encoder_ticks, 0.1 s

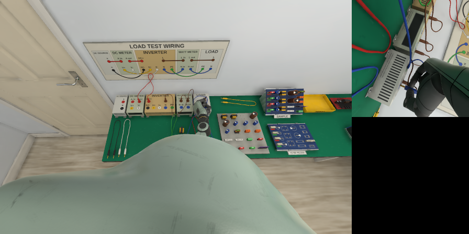R joints 9 -1 85 66 -20 -147, 684 -51 87, 83 -46 -31, 49 87 2, 0, tips 23 44 129, 25 67 131, 8 54 75, -14 52 67. Torso joints 741. Base. Head 15 61. Camera 93 17 903, 46 12 -88, 26 -97 0
2150,2032,3019,2803,1825,373,0,23,44,129,25,67,131,8,54,75,-14,52,67,741,0,0,2048,2220,2747

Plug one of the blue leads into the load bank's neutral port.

2150,2033,3011,2816,1827,359,0,24,55,124,27,57,125,8,54,75,-14,52,67,741,0,0,2048,2221,2747
